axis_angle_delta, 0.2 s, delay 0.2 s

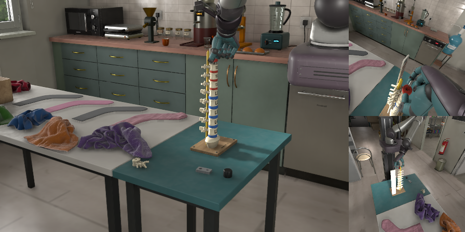R 440 -82 314, 37 1 -93, 4 -100 0, 11, tips 17 28 106, 18 64 108, 6 44 67, -10 42 59, -21 41 54. Base. Camera -64 1127 561, 45 -83 -32, -88 -47 -1

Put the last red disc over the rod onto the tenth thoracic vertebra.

position: 0.1 0.0 -0.6; gripper: 0.8; thumb: 0.0 0.1 -0.1; index: 0.1 -0.4 -0.2; middle: 0.0 0.0 0.0; ring: 0.0 0.0 0.0; little: 0.0 0.0 -0.1
base: 0.0 0.0 0.0
